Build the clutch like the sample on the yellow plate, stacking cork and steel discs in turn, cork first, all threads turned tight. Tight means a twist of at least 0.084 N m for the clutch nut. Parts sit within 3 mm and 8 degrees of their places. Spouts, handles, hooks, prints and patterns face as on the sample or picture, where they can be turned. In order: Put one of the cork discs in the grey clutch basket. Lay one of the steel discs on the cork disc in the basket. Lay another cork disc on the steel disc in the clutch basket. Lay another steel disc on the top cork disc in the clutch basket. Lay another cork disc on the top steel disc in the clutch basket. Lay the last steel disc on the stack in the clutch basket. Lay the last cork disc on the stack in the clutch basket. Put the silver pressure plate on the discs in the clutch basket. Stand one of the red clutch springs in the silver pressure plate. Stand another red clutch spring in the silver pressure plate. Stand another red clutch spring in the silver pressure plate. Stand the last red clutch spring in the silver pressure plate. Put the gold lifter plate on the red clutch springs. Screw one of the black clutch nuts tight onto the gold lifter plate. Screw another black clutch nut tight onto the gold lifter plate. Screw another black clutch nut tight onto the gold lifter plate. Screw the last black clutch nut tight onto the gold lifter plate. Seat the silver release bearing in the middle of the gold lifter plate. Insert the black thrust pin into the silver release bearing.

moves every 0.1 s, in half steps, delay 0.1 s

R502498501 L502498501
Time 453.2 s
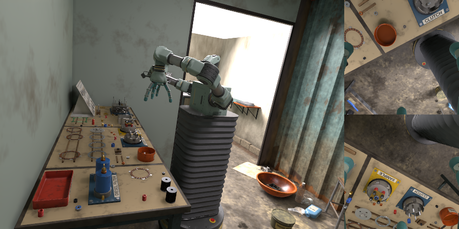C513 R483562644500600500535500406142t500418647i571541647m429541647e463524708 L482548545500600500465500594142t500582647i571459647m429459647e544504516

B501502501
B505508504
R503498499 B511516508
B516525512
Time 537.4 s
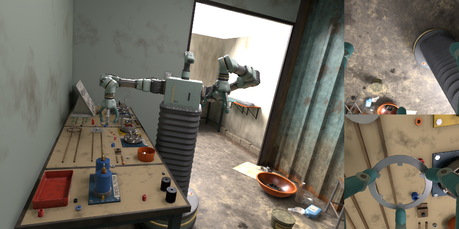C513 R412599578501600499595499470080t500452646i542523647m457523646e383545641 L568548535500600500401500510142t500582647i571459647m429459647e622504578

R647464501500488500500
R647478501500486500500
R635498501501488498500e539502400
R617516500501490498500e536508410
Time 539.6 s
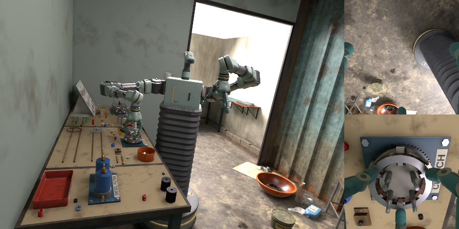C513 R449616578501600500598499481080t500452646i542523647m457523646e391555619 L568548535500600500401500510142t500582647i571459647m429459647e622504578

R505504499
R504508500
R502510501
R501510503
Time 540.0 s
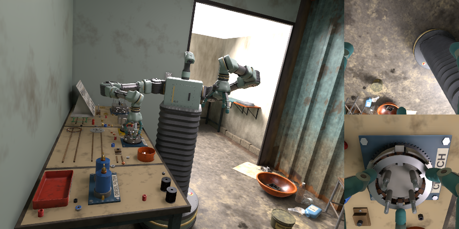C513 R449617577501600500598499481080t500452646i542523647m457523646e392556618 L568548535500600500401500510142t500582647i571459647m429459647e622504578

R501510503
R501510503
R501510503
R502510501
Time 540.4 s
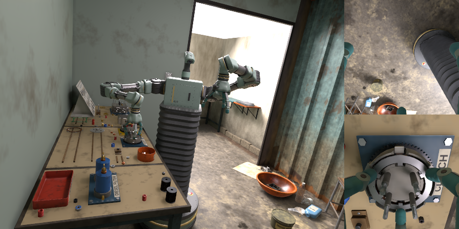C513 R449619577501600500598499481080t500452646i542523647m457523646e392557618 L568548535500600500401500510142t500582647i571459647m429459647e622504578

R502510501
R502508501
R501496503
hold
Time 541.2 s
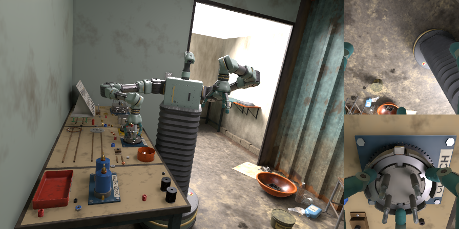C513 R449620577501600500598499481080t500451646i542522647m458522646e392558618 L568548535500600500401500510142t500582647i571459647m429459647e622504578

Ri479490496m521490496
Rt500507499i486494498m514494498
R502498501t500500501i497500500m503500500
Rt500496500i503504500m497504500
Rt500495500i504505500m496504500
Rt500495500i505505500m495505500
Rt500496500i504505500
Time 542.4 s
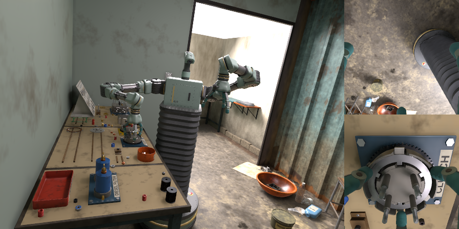C513 R449620577501600500598499481093t500445646i548528647m453527646e392557618 L568548535500600500401500510142t500582647i571459647m429459647e622504578

R502422501t500508500i490494500m510495500
R501406503t500501500i499499500m499500500
R494400506t500493500i507504500m492505500
R474402508t500489500i511506500m488507500
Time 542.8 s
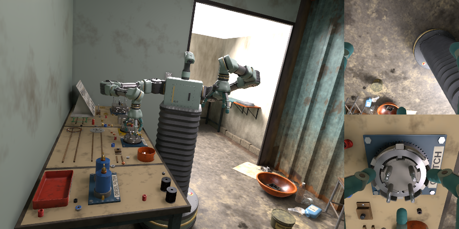C513 R449610577501600500598499481081t500450647i541525647m459524647e391553618 L568548535500600500401500510142t500582647i571459647m429459647e622504578

R448412514
R412432521m496502500
R383454527
R362478532i501500500
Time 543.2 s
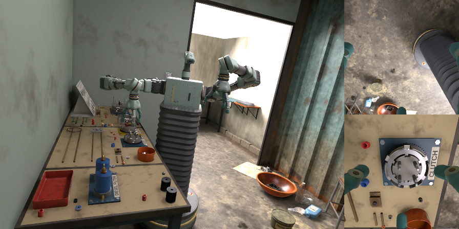C513 R443597578501600500598499481104t500440647i552530647m448530647e388546623 L568548535500600500401500510142t500582647i571459647m429459647e622504578

R355496532
R352510533
R353520531
R353528531
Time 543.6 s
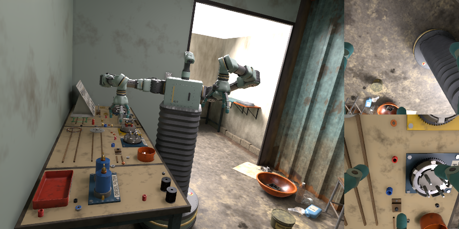C513 R418595583501600500598499481105t500439647i552530647m447530647e382544646 L568548535500600500401500510142t500582647i571459647m429459647e622504578

R355532532
R357536533
R357538533
R358542531
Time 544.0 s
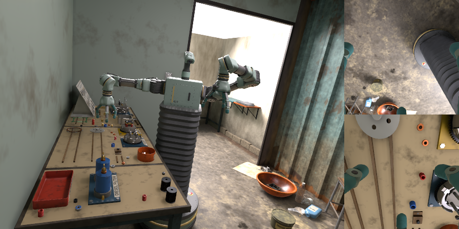C513 R398600587502600500598498481105t500439647i552530647m447530647e381545656 L568548535500600500401500510142t500582647i571459647m429459647e622504578

R358544531499500502500
R360546531
R360546531
R360548531
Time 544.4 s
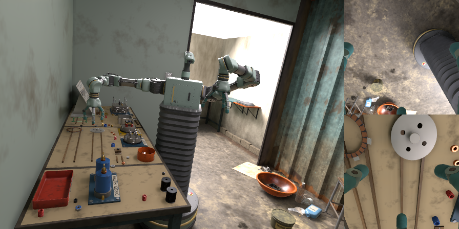C513 R373608592502600500598498481105t500439647i552530647m447530647e381545663 L568548535500600500401500510142t500582647i571459647m429459647e622504578

R365548531
R378544527
R397538524499500502500
R425528519
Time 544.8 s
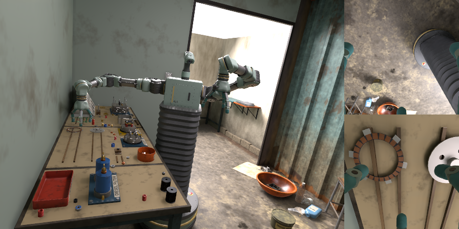C513 R352616596502600500598498481105t500439647i552530647m447530647e381547659 L568548535500600500401500510142t500582647i571459647m429459647e622504578

R451516513
R474506508
hold
hold
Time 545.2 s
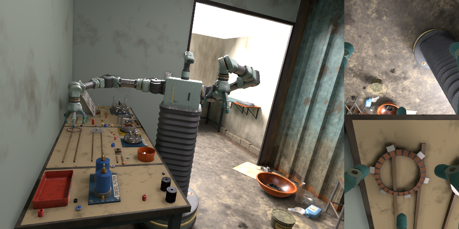C513 R344619598502600500598498481105t500439647i552530647m447530647e381547657 L568548535500600500401500510142t500582647i571459647m429459647e623504578

hold
hold
R502502501500496500500
R504506500500488500500
R504516500500476500500
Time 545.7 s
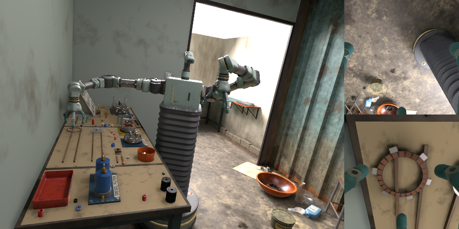C513 R343619598501600499598499482105t500439647i552530647m447530647e381548657 L568548535500600500401500510142t500582647i571459647m429459647e623504578

R506524501500466500500
R505530503500460500500
R503534502500460500500
R503534502500468500500
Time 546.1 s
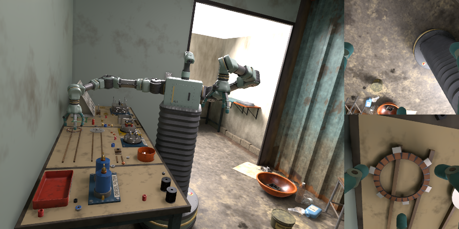C513 R344623598502600500600498499105t500439647i552530647m447530647e381548656 L568548535500600500401500510142t500582647i571459647m429459647e623504578

R503530502500480500500
R503520502
hold
hold
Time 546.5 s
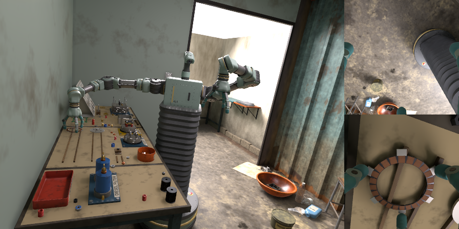C513 R344628598501600500599499511106t500439646i553531647m447530647e381550655 L568548535500600500401500510142t500582647i571459647m429459647e622504578

Rt500501500i497498500m503498500
Rt500502500i499499500m501500500
Rt500509500i491495500m509495500
Rt500515500i483490500m517490500
Rt500520499i477487498m523487498
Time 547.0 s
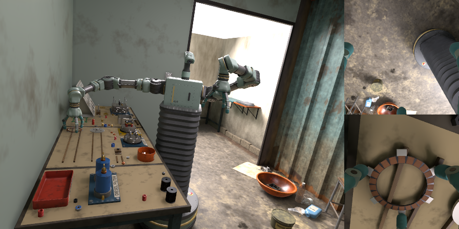C513 R344628598501600500599499511100t500441646i550529646m450529647e381550655 L568548535500600500401500510142t500582647i571459647m429459647e622504578

Rt500516499i479488498m520489498
Rm520489498
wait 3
R501492503
R502478501
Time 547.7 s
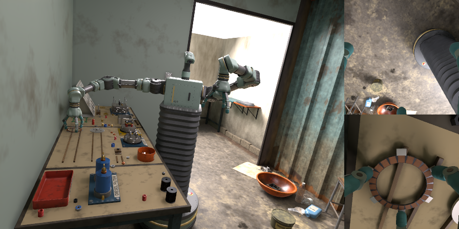C513 R344628598502600500599498511094t500446646i549528647m452527647e381550655 L568548535500600500401500510142t500582647i571459647m429459647e622504578

R503452502
R509424501
R529398498500502500500
R555384492500504500500
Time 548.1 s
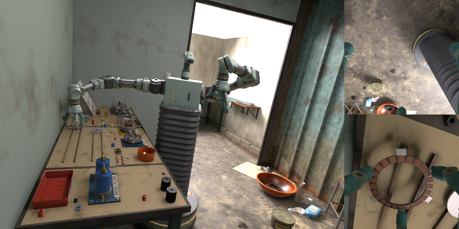C513 R345619598502600500599498510094t500446646i548528647m452527647e381548657 L568548535500600500401500510142t500582647i571459647m429459647e623504578

R584386486500506500500
R606398480500508500500
R621412477500510500500
R632426474500512500500
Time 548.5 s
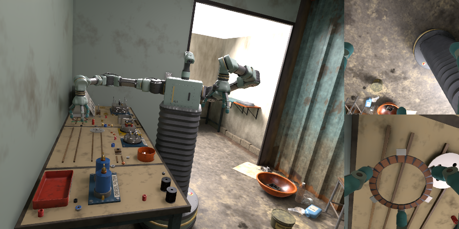C513 R359603595501600500600499507094t500446646i548528647m452528647e381545662 L568548535500600500401500510142t500582647i571459647m429459647e623504578

R638436476500512500500
R644446474500512500500
R647452473501512498500
R647460473501512498500
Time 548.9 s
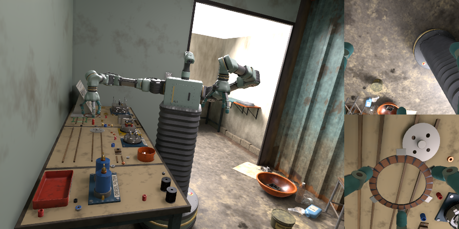C513 R380594591501600500600499500094t500446646i548528647m452528647e381544661 L568548535500600500401500510142t500582647i571459647m429459647e622504578

R648466472501512498500
R649472473500512500500
R651478474500512500500e506498421 Le497500498
R652484472500512500500
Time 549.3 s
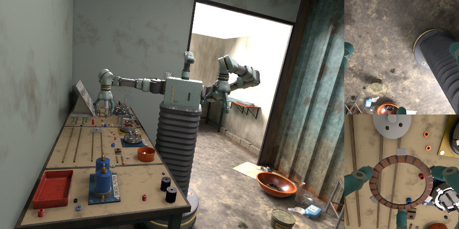C513 R403590586501600500600499494094t500446646i548528647m452528647e381545652 L568548535500600500401500510142t500582647i571459647m429459647e622504578

R651490474501512498500
R652496472501512498500
R649508473499512497500
R647518473498512499500
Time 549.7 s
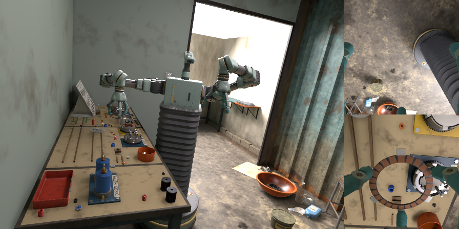C513 R426589581501600500599499487094t500446646i548528647m452528647e384545636 L568548535500600500401500510142t500582647i571459647m429459647e622504578

R631530476498512499500
R612540481500510500500
R581548487
R555552492501504498500
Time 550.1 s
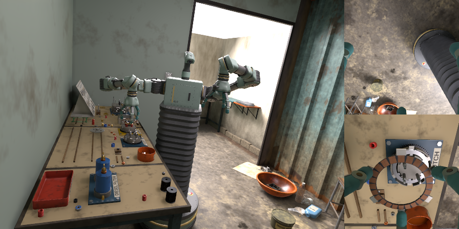C513 R443594578501600500598499482094t500446646i548528647m452528647e389548623 L568548535500600500401500510142t500582647i571459647m429459647e622504578

R530554496
R513554501
R506554501
R502554504
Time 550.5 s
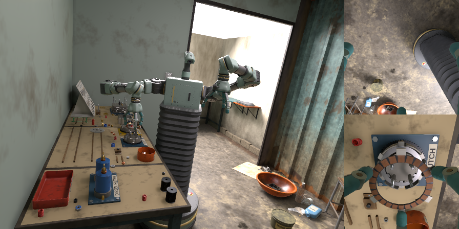C513 R449603577501600500598499481094t500446646i548528647m452528647e392554617 L568548535500600500401500510142t500582647i571459647m429459647e622504578

R501554503
R502554501
R501548503
R501540503
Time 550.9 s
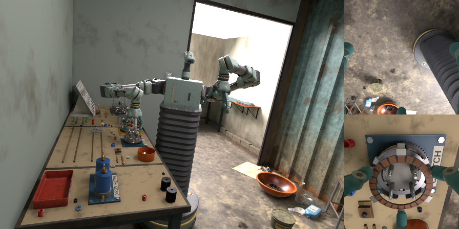C513 R449613577501600500598499481094t500446646i548528647m452528647e392560619 L568548535500600500401500510142t500582647i571459647m429459647e622504578

R501524503
hold
hold
hold
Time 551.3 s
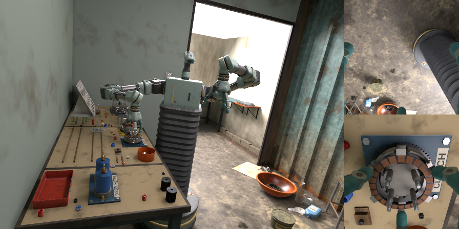C513 R449616577501600500598499481094t500446646i548528647m452528647e392561619 L568548535500600500401500510142t500582647i571459647m429459647e622504578

hold
R501498503497500501500
R502500504496500500500
R504502505
R502506504
R502508504
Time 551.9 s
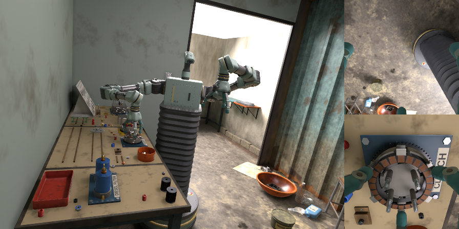C513 R449617577501600499598498481094t500446646i548528647m452528647e392562620 L568548535500600500401500510142t500582647i571459647m429459647e622504578

R501510503
R502510501
R502510501
R502510501
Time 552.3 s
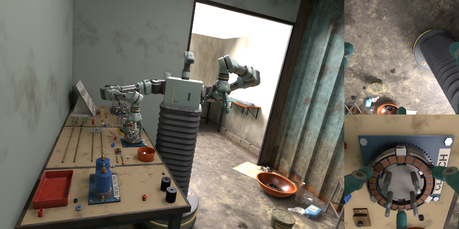C513 R449619577501600498598498481094t500446646i548528647m452528647e392563620 L568548535500600500401500510142t500582647i571459647m429459647e622504578

R501510503
R501508503
R501496503
hold
